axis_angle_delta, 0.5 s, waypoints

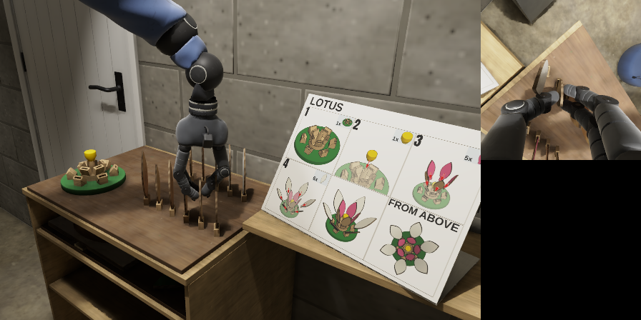R 8 -1101 113, 1 7 -100, 5 100 7, 3, tips 0 -15 177, 15 13 178, -15 9 178. Base. Camera -790 -1012 511, 90 -21 -38, -22 -98 1

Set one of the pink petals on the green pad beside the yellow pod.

position: 0.5 0.0 4.5; rotation: 0.07 -0.02 -1.00 1.0; gripper: 0.0; thumb: 0.0 2.6 -1.3; index: 0.0 -2.1 -0.9; middle: 0.0 -1.9 -0.9
base: 0.0 0.0 0.0
